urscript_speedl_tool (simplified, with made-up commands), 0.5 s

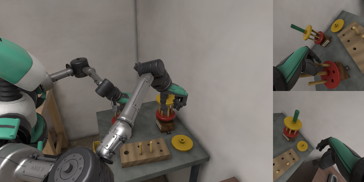R 118 384 547, 1 100 0, 84 -1 54, 41, tips 15 19 125, 23 74 126, 6 75 125, -10 40 66, -21 39 59. L -67 517 719, -12 94 31, -93 0 -37, 2, tips 15 -32 124, 16 -55 125, 7 -44 67, -10 -40 64, -21 -39 58. Base. Camera 687, -2 48 88, 100 4 0

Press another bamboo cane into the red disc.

right: speedl(in_tool([0.000, 0.000, 0.000, 0.00, 0.00, 0.00]), a=5)
right: rq_move(147)
right: set_thumb([0.000, 0.000, 0.000])
right: set_index([0.000, 0.000, 0.000])
right: set_middle([0.000, 0.000, 0.000])
right: set_ring([0.000, 0.000, 0.000])
right: set_little([0.000, 0.000, 0.000])
left: speedl(in_tool([-0.007, -0.011, 0.011, 0.00, 0.00, 0.00]), a=5)
left: rq_move(255)
left: set_thumb([0.000, 0.000, 0.000])
left: set_index([0.000, 0.000, 0.000])
left: set_middle([0.000, 0.000, 0.000])
left: set_ring([0.000, 0.000, 0.000])
left: set_little([0.000, 0.000, 0.000])
set_base([0.000, 0.000, 0.000])
